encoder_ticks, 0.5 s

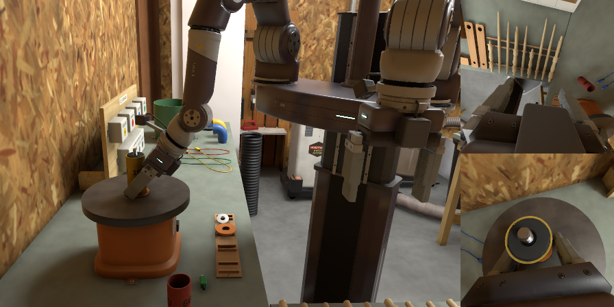R joints -2 26 65 81 -120 35 -12, 457 -286 190, 42 -48 -77, -75 -66 1, 67. L joints 10 18 17 116 0 28 35, 388 248 334, 1 0 -100, 71 -70 0, 94. Torso joints 855. Base. Camera 882 388 541, -71 -63 -32, -67 74 3
2026,2341,2785,2970,679,2447,1914,67,2164,2258,2237,3372,2046,2367,2449,94,855,0,0,2048

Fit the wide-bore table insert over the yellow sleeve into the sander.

2027,2330,2781,2982,684,2444,1907,49,2164,2259,2237,3372,2046,2367,2449,94,855,0,0,2048
